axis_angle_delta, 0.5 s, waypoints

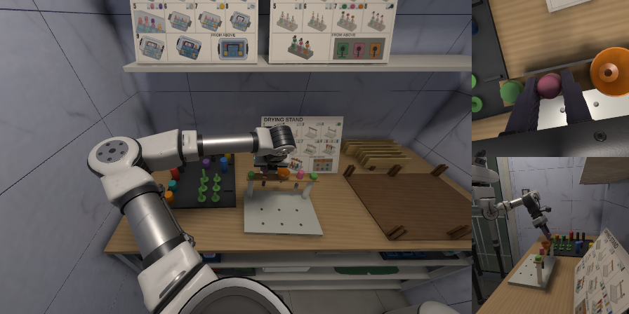R 704 -123 204, 46 -2 -89, -4 -100 0, 24. Base. Camera 255 -1 639, 76 -1 -65, -1 -100 0

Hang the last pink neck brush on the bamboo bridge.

position: 0.0 0.0 -2.6; rotation: -0.50 0.86 -0.06 0.2; gripper: 1.6
base: 0.0 0.0 0.0
